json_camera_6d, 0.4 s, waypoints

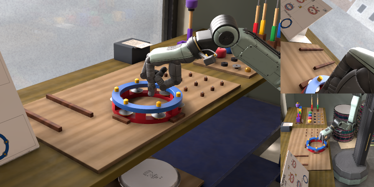R 35 -7 1112, -30 85 44, -93 -37 8, 0, tips 27 52 97, 23 56 148, 8 52 89, -13 48 80. Camera 1320, 1 -92 -40
{"arm": {"position": [0.035, -0.007, 1.112], "rotation": [-0.226, 0.388, -0.894, -0.927, -0.367, 0.075], "gripper": 0.000, "thumb": [0.027, 0.052, 0.097], "index": [0.023, 0.056, 0.148], "middle": [0.008, 0.052, 0.089], "ring": [-0.013, 0.048, 0.080]}}

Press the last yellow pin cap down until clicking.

{"arm": {"position": [0.058, 0.019, 1.119], "rotation": [-0.226, 0.389, -0.893, -0.929, -0.361, 0.078], "gripper": 0.000, "thumb": [0.028, 0.053, 0.096], "index": [0.023, 0.058, 0.149], "middle": [0.008, 0.052, 0.090], "ring": [-0.013, 0.048, 0.080]}}
